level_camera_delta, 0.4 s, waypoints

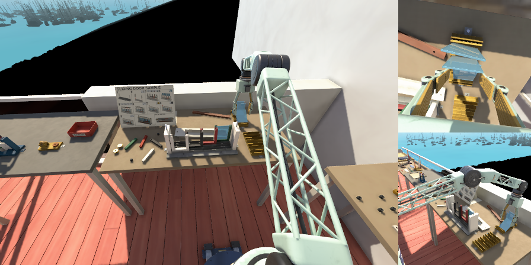R 336 703 969, 2 97 -26, 100 0 8, 98. Base. Camera 783, 0 69 72, 100 0 0

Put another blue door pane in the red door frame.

R500522501
